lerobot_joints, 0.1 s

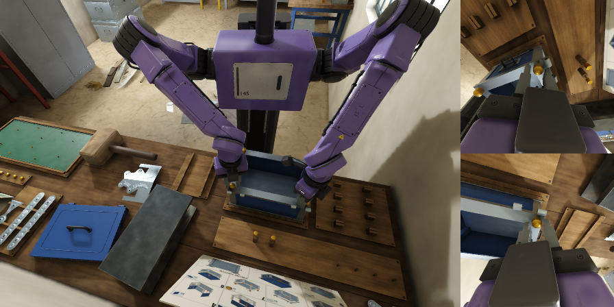R joints 134 19 43 110 -36 -64 64, 444 -84 137, 0 0 -100, 25 -97 0, 27. L joints 142 11 24 105 -18 -55 96, 488 149 136, -1 0 -100, 71 -70 0, 27. Torso joints 718. Base. Camera 815 -25 765, -62 -10 -78, -10 99 -4
{"right_j1.pos": 134.0, "right_j2.pos": 18.6, "right_j3.pos": 42.8, "right_j4.pos": 110.1, "right_j5.pos": -35.9, "right_j6.pos": -63.9, "right_j7.pos": 64.2, "right_grip.pos": 29, "left_j1.pos": 141.9, "left_j2.pos": 11.4, "left_j3.pos": 24.0, "left_j4.pos": 104.7, "left_j5.pos": -17.6, "left_j6.pos": -55.3, "left_j7.pos": 96.3, "left_grip.pos": 29, "t1.pos": 718.4, "forward.pos": 0.0, "left.pos": 0.0, "turn_left.pos": 0.0}

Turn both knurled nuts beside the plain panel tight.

{"right_j1.pos": 135.1, "right_j2.pos": 17.3, "right_j3.pos": 41.8, "right_j4.pos": 110.1, "right_j5.pos": -34.5, "right_j6.pos": -62.8, "right_j7.pos": 68.6, "right_grip.pos": 0, "left_j1.pos": 142.1, "left_j2.pos": 12.7, "left_j3.pos": 24.6, "left_j4.pos": 105.5, "left_j5.pos": -19.5, "left_j6.pos": -55.3, "left_j7.pos": 92.7, "left_grip.pos": 0, "t1.pos": 717.7, "forward.pos": 0.0, "left.pos": 0.0, "turn_left.pos": 0.0}
